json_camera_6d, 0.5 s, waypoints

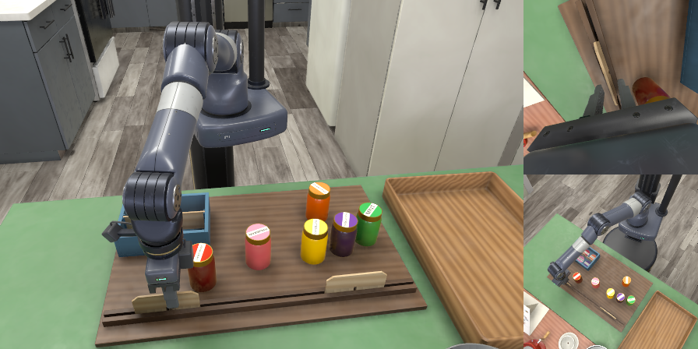R -160 213 712, 0 81 59, -12 -59 80, 28. Base. Camera 662, 0 -81 -58
{"arm": {"position": [-0.160, 0.213, 0.712], "rotation": [-0.993, 0.070, -0.094, -0.117, -0.586, 0.802], "gripper": 0.028}, "base": [0.000, 0.000, 0.000]}

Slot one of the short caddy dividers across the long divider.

{"arm": {"position": [-0.159, 0.228, 0.723], "rotation": [-0.993, 0.069, -0.094, -0.117, -0.584, 0.803], "gripper": 0.028}, "base": [0.000, 0.000, 0.000]}
